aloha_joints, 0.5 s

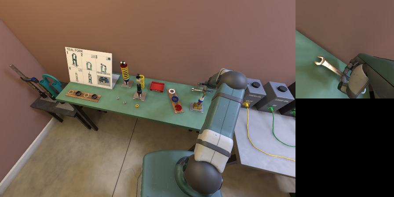R joints 25 61 75 10 -2, 693 -274 25, -6 1 -100, 92 -39 -6, 1, tips 18 34 107, 19 55 107, 7 45 63. Torso joints 655. Base. Camera 14 176 798, 60 3 -80, 4 -100 0
[0.429, 1.070, 1.304, 0.181, -0.035, 0.01, 0.018, 0.034, 0.107, 0.019, 0.055, 0.107, 0.007, 0.045, 0.063, 0.655, 0.000, 0.000, 0.000]

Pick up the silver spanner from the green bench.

[0.429, 1.034, 1.316, 0.205, -0.035, 0.00, 0.019, 0.040, 0.104, 0.020, 0.051, 0.105, 0.007, 0.045, 0.063, 0.655, 0.000, 0.000, 0.000]
